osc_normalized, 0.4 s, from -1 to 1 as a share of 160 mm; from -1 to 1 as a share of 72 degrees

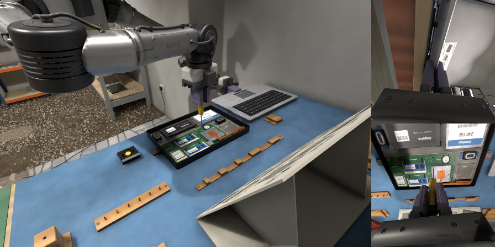R 542 -137 142, 0 0 -100, 56 83 0, 16. L 639 231 12, 75 -66 0, 0 0 100, 5. Base. Camera 659 -672 406, -26 80 -54, 96 26 -7

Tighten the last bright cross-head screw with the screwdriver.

[0.008, 0.006, 0.000, 0.004, 0.007, -0.718, 1.00, 0.000, 0.000, 0.000, 0.000, 0.000, 0.000, 1.00, 0.000, 0.000, 0.000]
